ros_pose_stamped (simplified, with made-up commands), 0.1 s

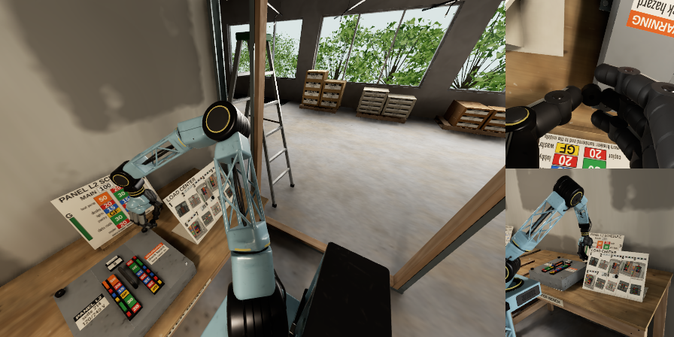R 689 -63 169, 1 -1 -100, -17 99 -1, 19, tips 0 -20 176, 30 14 177, 0 22 179, -30 13 177. Base. Camera -12 128 835, 44 -70 -56, -84 -53 0
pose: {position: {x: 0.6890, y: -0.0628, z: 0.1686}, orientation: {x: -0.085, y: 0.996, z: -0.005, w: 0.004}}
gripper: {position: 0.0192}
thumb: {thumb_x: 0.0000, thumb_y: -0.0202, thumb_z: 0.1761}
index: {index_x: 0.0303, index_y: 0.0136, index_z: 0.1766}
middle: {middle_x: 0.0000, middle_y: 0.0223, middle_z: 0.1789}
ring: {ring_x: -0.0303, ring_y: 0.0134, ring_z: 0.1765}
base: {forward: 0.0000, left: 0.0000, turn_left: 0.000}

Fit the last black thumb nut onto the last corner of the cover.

pose: {position: {x: 0.6267, y: -0.0430, z: 0.1685}, orientation: {x: -0.244, y: 0.970, z: 0.001, w: -0.003}}
gripper: {position: 0.0044}
thumb: {thumb_x: 0.0000, thumb_y: -0.0162, thumb_z: 0.1751}
index: {index_x: 0.0303, index_y: 0.0146, index_z: 0.1776}
middle: {middle_x: 0.0000, middle_y: 0.0131, middle_z: 0.1758}
ring: {ring_x: -0.0303, ring_y: 0.0135, ring_z: 0.1766}
base: {forward: -0.0001, left: 0.0000, turn_left: 0.000}
